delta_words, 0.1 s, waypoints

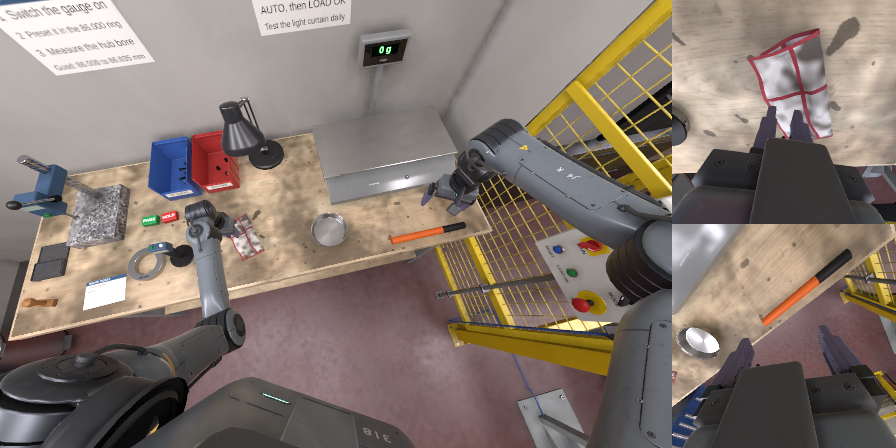R 329 634 311, 0 100 0, 96 0 -28, 94. L -410 843 284, 4 100 1, 100 -4 2, 23. Base. Camera 902, 0 93 36, 100 0 0

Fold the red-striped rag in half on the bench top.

R right 0 L left 9 down 10 near 4 ccw 15 B500500500
